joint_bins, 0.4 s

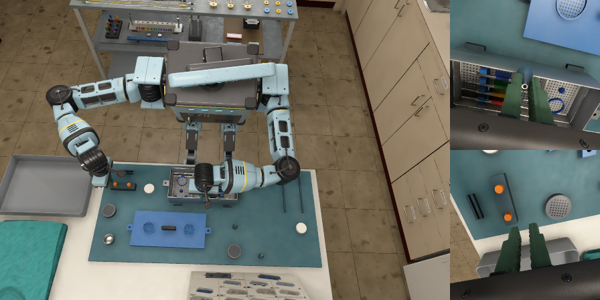R joints 114 79 -85 120 91 -93 -49, 407 -396 165, 1 0 -100, 100 0 1, 12. L joints 105 11 -79 98 81 -100 85, 442 -14 141, 0 -1 -100, -1 -100 1, 10. Torso joints 420. Base. Camera 892 14 1358, -48 4 -88, -2 100 5

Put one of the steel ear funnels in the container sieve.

128 128 128 128 128 128 128 29 129 79 125 91 121 128 140 1 128 128 128 128
